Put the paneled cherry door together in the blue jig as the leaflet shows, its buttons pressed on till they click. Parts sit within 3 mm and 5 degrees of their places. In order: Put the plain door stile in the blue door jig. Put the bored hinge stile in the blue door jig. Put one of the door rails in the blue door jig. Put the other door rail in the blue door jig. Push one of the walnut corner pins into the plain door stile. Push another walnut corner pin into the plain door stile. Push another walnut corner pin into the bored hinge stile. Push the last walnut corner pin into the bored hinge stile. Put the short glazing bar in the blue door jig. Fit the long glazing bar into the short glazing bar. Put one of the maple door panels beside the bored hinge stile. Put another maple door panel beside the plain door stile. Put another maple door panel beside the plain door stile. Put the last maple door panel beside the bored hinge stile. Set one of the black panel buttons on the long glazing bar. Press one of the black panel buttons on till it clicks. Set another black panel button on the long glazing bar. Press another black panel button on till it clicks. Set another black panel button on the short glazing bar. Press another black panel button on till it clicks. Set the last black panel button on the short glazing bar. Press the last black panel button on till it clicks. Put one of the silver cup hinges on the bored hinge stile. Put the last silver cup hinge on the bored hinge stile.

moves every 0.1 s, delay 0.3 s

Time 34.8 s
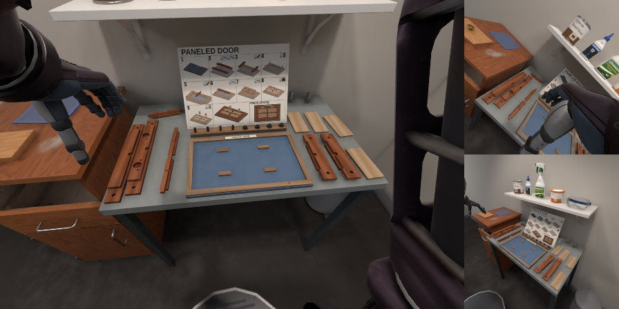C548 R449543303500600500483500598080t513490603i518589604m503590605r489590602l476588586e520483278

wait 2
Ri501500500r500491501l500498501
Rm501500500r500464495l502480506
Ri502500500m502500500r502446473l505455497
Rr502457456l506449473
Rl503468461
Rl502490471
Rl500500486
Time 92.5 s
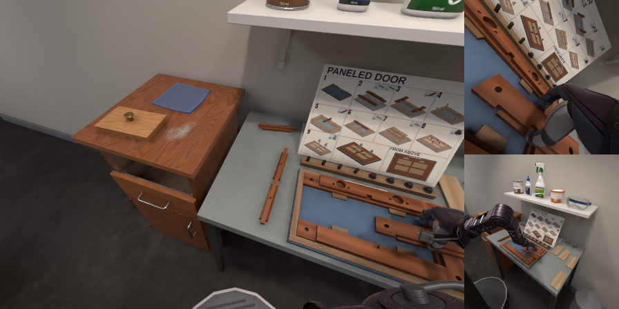C548 R617614292522597492542498591048t513509604i520570606m505570605r491534555l482533550e605514240

Rt500498500i500495500m500495500
Rt500498500i500494500m500495500
Ri500494500m500495500
Ri500494500m500495500
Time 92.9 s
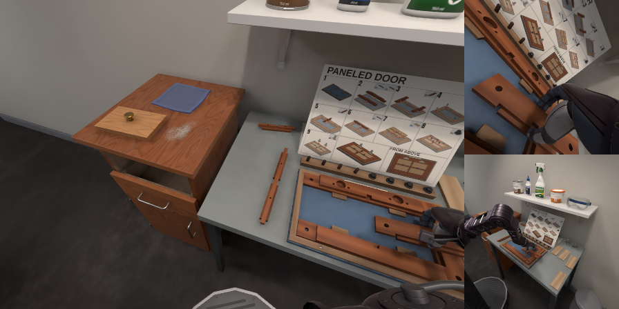C548 R617614292522597492542498591039t513512604i520563606m505563605r491534555l482533550e605514240

Ri500493500m500494500
Ri500493500m500494500
Rt500505500i500497499m500499499
Rt501512499i499496498m500497498r500500498l500500498
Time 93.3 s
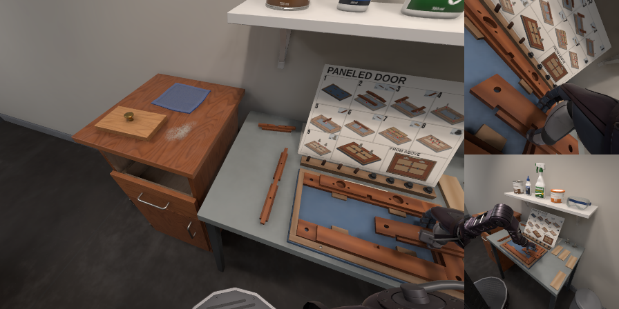C548 R617614292522597492542498591034t512510604i520557606m505557606r491534555l482533550e605514240

Rt501518498i499494497m500495497
Rt501514498i499495498m500496498r500500497
Rt501509499i500497499m500498499l501500498
Rt500507499i500494499m500496499r500500498
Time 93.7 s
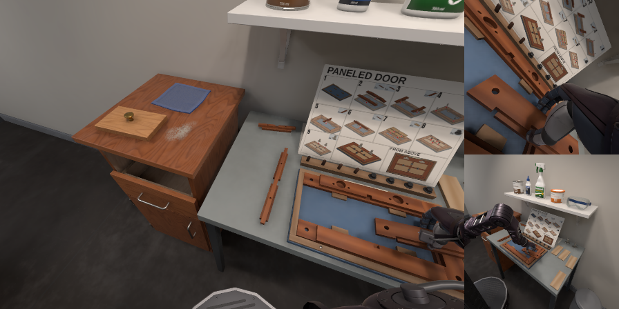C548 R617614292521597492542498591032t512511605i520555605m505556605r491534554l482533549e605514240

Rt501509499m500495499r500500498l500500498
Rt501510499i499493499m499494499r500500498l500500498
Rt501513498i499492498m499494498r500501498
Rt501515498i498491498m499493498r500501498l500501498
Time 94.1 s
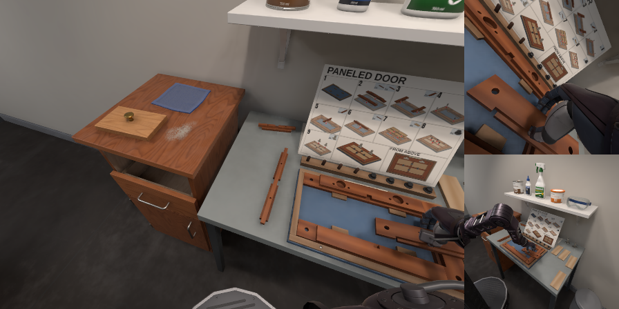C548 R617614292521597492542498591026t513515604i520553605m506554604r491534552l482533547e605514240

R499497500t501516497i498490497m500492497
R499492500
R499486501501500501500r500501498l500501499
R499483500502500505500
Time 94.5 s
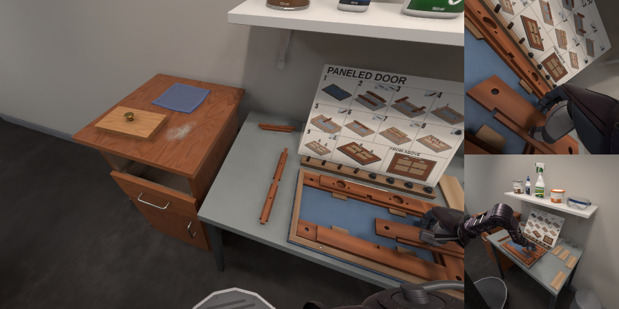C548 R617614292521597492542498591025t513516605i520553606m505553605r492534549l482534545e605514240

R500482500503500509500
R502482499505500513500
R502484500505501513500
R501487500504500511500
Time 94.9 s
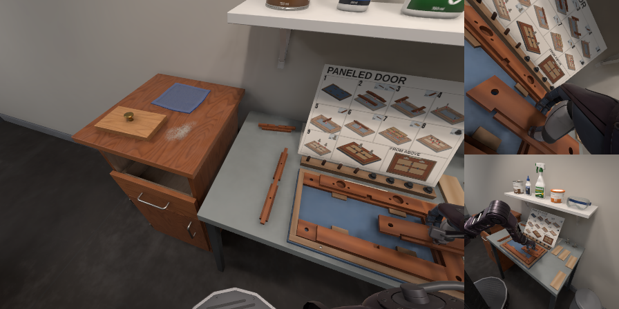C548 R617608292515599494542499591025t513515605i520553606m505553605r492535548l482535544e602509237

R495493502502497507500
R487497505501491503500
R477500509500484500500
R467501512500477499500
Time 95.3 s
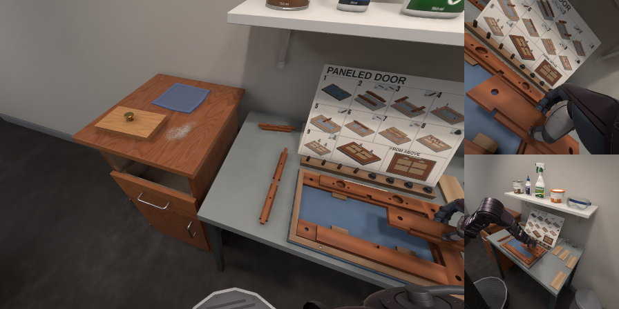C548 R617604292500600500542500591025t513515605i520553606m505553605r492535548l482535544e600506232

R461502514500473500500
R459502516500471500500
R458503516500470500500
R458503516500470500500
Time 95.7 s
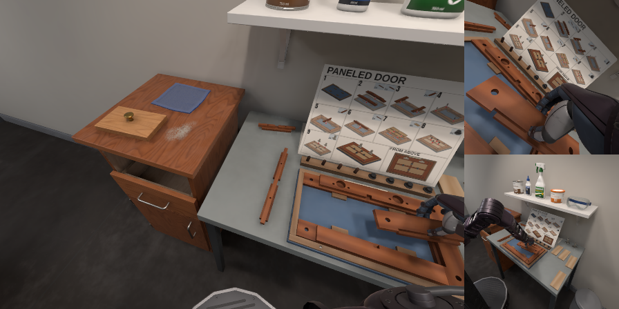C548 R606604296501600500515500599025t513515605i520553606m505553605r492535548l482535544e601507232

R458502515500471501500
R458502515500471501500
R458502515500470500500
R459502516500470500500
